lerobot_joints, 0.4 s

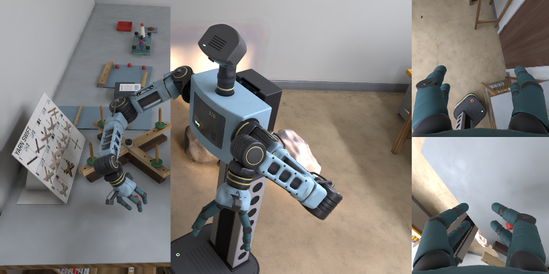R joints 63 22 -78 83 -89 87 -62, 406 -13 82, -37 24 -90, 42 -82 -39, 38, tips 19 -27 131, 19 27 131, -19 27 131, -19 -27 131. L joints 136 91 -94 114 -97 110 -23, 402 472 435, 42 24 -88, 73 -67 16, 112, tips 19 66 131, 19 -66 131, -19 -66 131, -19 66 131. Torso joints 752. Base. Camera 810 906 1196, -48 -63 -61, -83 56 7
{"right_j1.pos": 62.6, "right_j2.pos": 22.3, "right_j3.pos": -78.1, "right_j4.pos": 83.4, "right_j5.pos": -88.9, "right_j6.pos": 87.0, "right_j7.pos": -62.0, "right_grip.pos": 34, "right_thumb_x.pos": 18.7, "right_thumb_y.pos": -27.3, "right_thumb_z.pos": 130.9, "right_index_x.pos": 18.6, "right_index_y.pos": 26.8, "right_index_z.pos": 131.2, "right_middle_x.pos": -18.6, "right_middle_y.pos": 26.8, "right_middle_z.pos": 131.0, "right_ring_x.pos": -18.6, "right_ring_y.pos": -26.9, "right_ring_z.pos": 130.8, "left_j1.pos": 135.8, "left_j2.pos": 90.6, "left_j3.pos": -94.2, "left_j4.pos": 113.8, "left_j5.pos": -97.2, "left_j6.pos": 110.0, "left_j7.pos": -23.3, "left_grip.pos": 100, "left_thumb_x.pos": 18.6, "left_thumb_y.pos": 66.1, "left_thumb_z.pos": 131.0, "left_index_x.pos": 18.6, "left_index_y.pos": -66.1, "left_index_z.pos": 131.1, "left_middle_x.pos": -18.6, "left_middle_y.pos": -66.1, "left_middle_z.pos": 131.1, "left_ring_x.pos": -18.6, "left_ring_y.pos": 66.1, "left_ring_z.pos": 131.0, "t1.pos": 752.1, "forward.pos": 0.0, "left.pos": 0.0, "turn_left.pos": 0.0}

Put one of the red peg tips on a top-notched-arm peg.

{"right_j1.pos": 64.3, "right_j2.pos": 28.0, "right_j3.pos": -81.1, "right_j4.pos": 95.5, "right_j5.pos": -95.6, "right_j6.pos": 86.6, "right_j7.pos": -73.0, "right_grip.pos": 34, "right_thumb_x.pos": 18.7, "right_thumb_y.pos": -27.4, "right_thumb_z.pos": 130.9, "right_index_x.pos": 18.6, "right_index_y.pos": 26.8, "right_index_z.pos": 131.1, "right_middle_x.pos": -18.6, "right_middle_y.pos": 27.4, "right_middle_z.pos": 131.5, "right_ring_x.pos": -18.6, "right_ring_y.pos": -26.8, "right_ring_z.pos": 130.6, "left_j1.pos": 135.8, "left_j2.pos": 90.6, "left_j3.pos": -94.2, "left_j4.pos": 113.8, "left_j5.pos": -97.2, "left_j6.pos": 110.0, "left_j7.pos": -23.3, "left_grip.pos": 100, "left_thumb_x.pos": 18.6, "left_thumb_y.pos": 66.1, "left_thumb_z.pos": 131.0, "left_index_x.pos": 18.6, "left_index_y.pos": -66.1, "left_index_z.pos": 131.1, "left_middle_x.pos": -18.6, "left_middle_y.pos": -66.1, "left_middle_z.pos": 131.1, "left_ring_x.pos": -18.6, "left_ring_y.pos": 66.1, "left_ring_z.pos": 131.0, "t1.pos": 752.0, "forward.pos": 0.0, "left.pos": 0.0, "turn_left.pos": 0.0}
